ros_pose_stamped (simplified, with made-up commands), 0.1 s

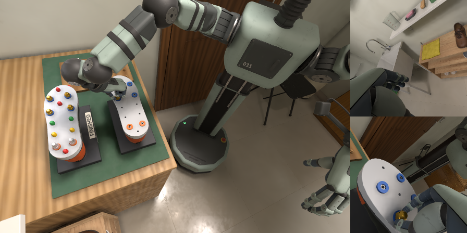R 427 -437 189, 1 1 -100, -83 55 0, 5, tips 14 27 104, 13 53 105, 5 37 52, -8 36 47. L 546 135 380, 0 0 -100, -100 0 0, 81, tips 13 10 103, 18 -89 104, 3 -89 105, -11 -90 102. Base. Camera 750 -158 737, -53 -8 -84, -38 91 15
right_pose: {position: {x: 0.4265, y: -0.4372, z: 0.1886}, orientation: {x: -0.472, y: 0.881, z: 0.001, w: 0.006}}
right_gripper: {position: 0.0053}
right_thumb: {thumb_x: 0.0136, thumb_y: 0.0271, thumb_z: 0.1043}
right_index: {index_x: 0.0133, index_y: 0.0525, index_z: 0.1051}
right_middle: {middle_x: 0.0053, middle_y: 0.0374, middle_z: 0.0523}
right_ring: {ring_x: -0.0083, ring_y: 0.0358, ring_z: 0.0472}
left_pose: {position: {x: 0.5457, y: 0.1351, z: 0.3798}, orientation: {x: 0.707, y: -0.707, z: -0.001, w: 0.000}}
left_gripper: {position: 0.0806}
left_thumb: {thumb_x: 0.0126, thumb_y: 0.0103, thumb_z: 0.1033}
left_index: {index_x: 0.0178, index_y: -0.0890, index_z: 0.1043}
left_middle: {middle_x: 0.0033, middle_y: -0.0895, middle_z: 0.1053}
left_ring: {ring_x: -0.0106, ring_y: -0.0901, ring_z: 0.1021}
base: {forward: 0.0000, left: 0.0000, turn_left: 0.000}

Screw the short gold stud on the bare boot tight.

right_pose: {position: {x: 0.4266, y: -0.4383, z: 0.1885}, orientation: {x: -0.398, y: 0.917, z: 0.002, w: 0.006}}
right_gripper: {position: 0.0054}
right_thumb: {thumb_x: 0.0146, thumb_y: 0.0271, thumb_z: 0.1044}
right_index: {index_x: 0.0132, index_y: 0.0531, index_z: 0.1048}
right_middle: {middle_x: 0.0053, middle_y: 0.0376, middle_z: 0.0532}
left_pose: {position: {x: 0.5455, y: 0.1350, z: 0.3796}, orientation: {x: 0.707, y: -0.707, z: 0.000, w: 0.000}}
base: {forward: -0.0001, left: -0.0001, turn_left: -0.001}
